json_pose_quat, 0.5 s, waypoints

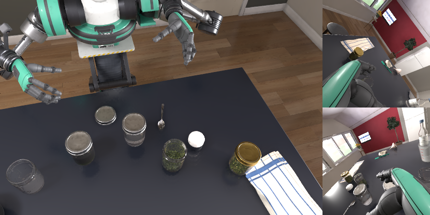R 471 -197 259, 8 88 -47, 100 -5 8, 96, tips 15 -12 123, 21 106 124, 4 106 125, -13 107 122, -28 104 102. L 512 173 366, 71 -67 -19, -62 -74 27, 96, tips 15 12 123, 21 -106 124, 4 -106 125, -13 -107 122, -28 -104 102. Camera 1085 -60 887, -56 21 -80, 28 96 6
{"right": {"position": [0.471, -0.197, 0.259], "rotation": [0.330, -0.607, -0.605, -0.395], "gripper": 0.096, "thumb": [0.015, -0.012, 0.123], "index": [0.021, 0.106, 0.124], "middle": [0.004, 0.106, 0.125], "ring": [-0.013, 0.107, 0.122], "little": [-0.028, 0.104, 0.102]}, "left": {"position": [0.512, 0.173, 0.366], "rotation": [0.314, 0.751, -0.184, 0.551], "gripper": 0.096, "thumb": [0.015, 0.012, 0.123], "index": [0.021, -0.106, 0.124], "middle": [0.004, -0.106, 0.125], "ring": [-0.013, -0.107, 0.122], "little": [-0.028, -0.104, 0.102]}}

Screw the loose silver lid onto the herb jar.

{"right": {"position": [0.466, -0.142, 0.173], "rotation": [0.176, -0.619, -0.736, -0.210]}, "left": {"position": [0.587, 0.165, 0.255], "rotation": [0.217, 0.776, -0.168, 0.568]}}
